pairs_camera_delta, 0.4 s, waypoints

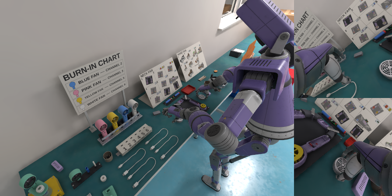R 484 -13 1334, 4 76 65, -84 -33 44, 54, tips 15 11 124, 24 81 126, 6 80 125, -10 40 66. L 153 134 1050, -32 60 73, 68 68 -27, 67, tips 15 -6 124, 24 -87 125, 6 -88 125, -10 -40 66. Base. Camera 899, -5 -76 -65

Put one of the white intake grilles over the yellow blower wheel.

R: position x=+0 y=-2 z=-2 rotation rx=+0.0 ry=+0.0 rz=+0.0 grip=-18 thumb thumb_x=+2 thumb_y=+26 thumb_z=-4 index index_x=-1 index_y=-12 index_z=-1 middle middle_x=+0 middle_y=-11 middle_z=-3 ring ring_x=+0 ring_y=+0 ring_z=-4 | L: position x=+0 y=+0 z=+0 grip=-1 thumb thumb_x=+0 thumb_y=+0 thumb_z=+0 index index_x=+0 index_y=+0 index_z=+0 middle middle_x=+0 middle_y=-1 middle_z=+0 ring ring_x=+0 ring_y=+0 ring_z=+0 | base forward=+0 left=+0 turn_left=+0.0
